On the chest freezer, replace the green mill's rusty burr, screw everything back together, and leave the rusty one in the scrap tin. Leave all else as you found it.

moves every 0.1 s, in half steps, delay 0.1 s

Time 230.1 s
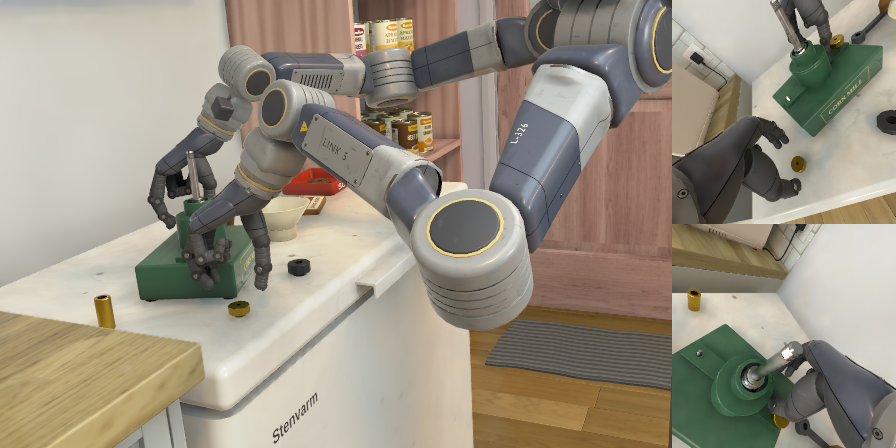C515 R441565520500600500400500497039t517519625i524573626m506573625r490540566l479539559e526524575 L467573467500600500594500467055t515488625i523418625m506418625r490460566l479461560e532547395

R508500548
R528500538t495498500
R544500520
R547500497t497494501e514506521
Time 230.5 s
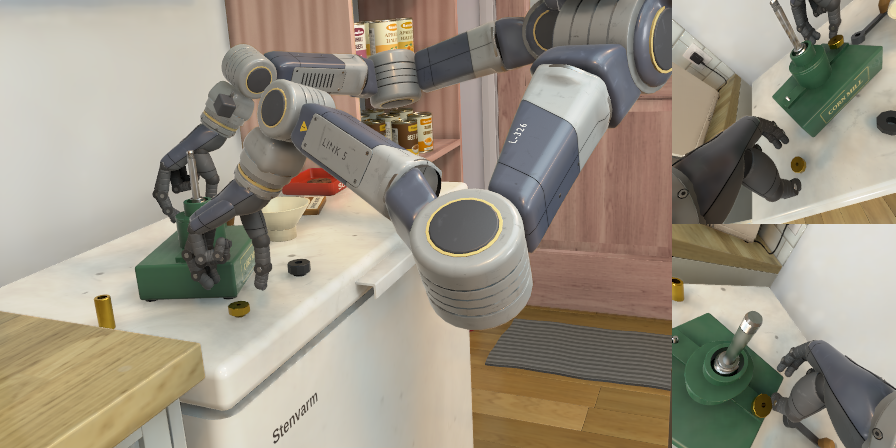C515 R443565529500600500400500498033t514525623i524573626m506573625r490540566l479539559e529525580 L467573468500600500594500467055t515488625i523418625m506418625r490460566l479461560e532547395

R537500474t500493501e503500505
R519500460t501494501
R497500455t503496501
R477500467t504499501
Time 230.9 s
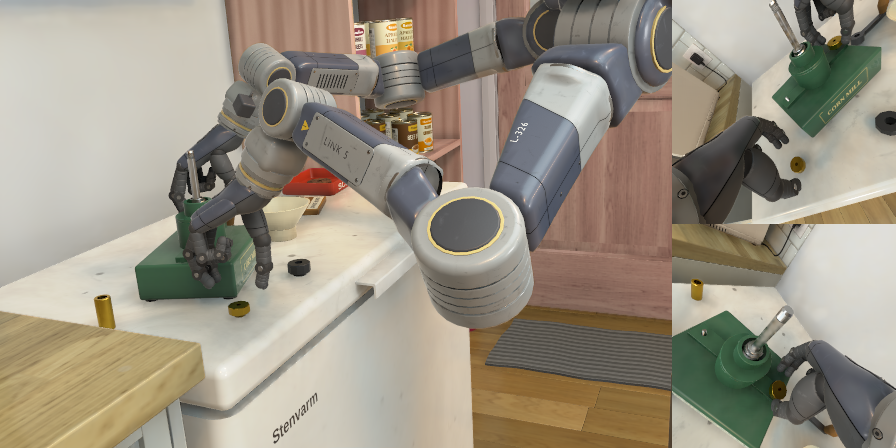C515 R449565523500600500400500498042t511517624i524573626m506573625r490540566l479539559e530525582 L467573468500600500594500467055t515488625i523418625m506418625r490460566l479461560e532547396

R463498484t504502501
R463498507t503504500
R470498528t501506499
R485498541500500502500t499506499
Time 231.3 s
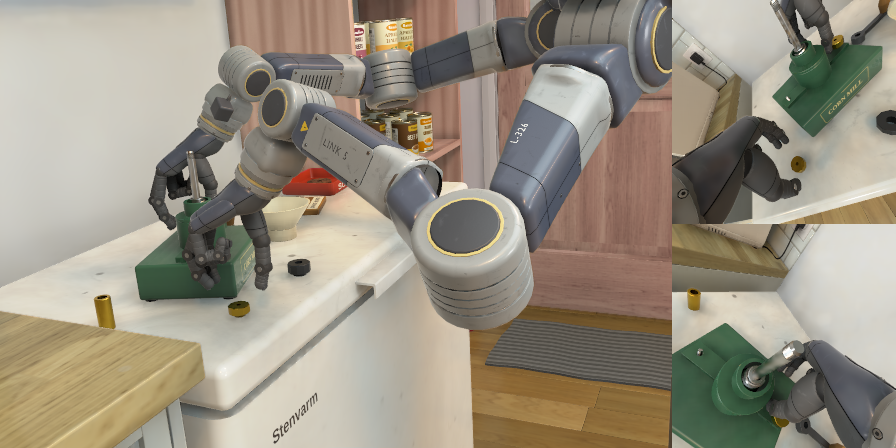C515 R442565520501600500400501498042t518516625i524573626m506573625r490540566l479539559e526524575 L467573467500600500594500467055t515488625i523418625m506418625r490460566l479461560e532547395

R508500548t495504499e514500530
R528500538
R543500522t494496500
R547502497t497493501 L504498501
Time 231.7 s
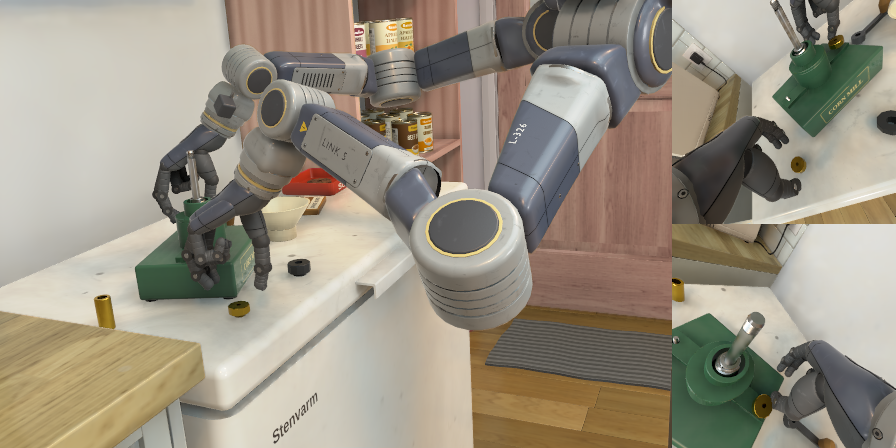C515 R442565528500600500400500498032t516527623i524573626m506573625r490540566l479539559e528524580 L467573468500600500594500467055t515488625i523418625m506418625r490460566l479461560e532547395

R539502474t499492501
R521500460t501492501
R499500455t504495501
R479500464t505499501
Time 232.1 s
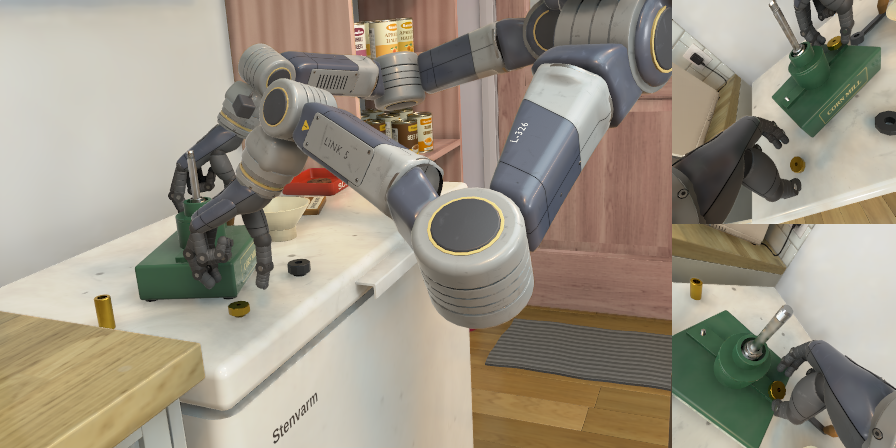C515 R449565523500600500400500498041t510517624i524573626m506573625r490540566l479539559e530526582 L467573468500600500594500467055t515488625i523418625m506418625r490460566l479461560e532547395

R465500482t505502501
R464500505t504505500e486488479
R470498528t502506500
R485498541t500506499
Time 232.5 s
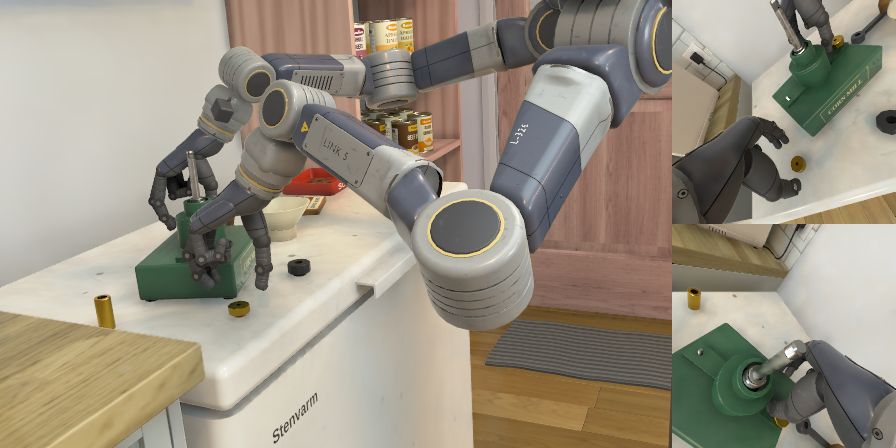C515 R442566520500600500400500498043t518516625i524573626m506573625r490540566l479539559e526524575 L467573467500600500594500467055t515488625i523418625m506418625r490460566l479461560e532547395

R508500548t496505499
R528500538t494501499
R545500522t493496500
R547502497t496493501
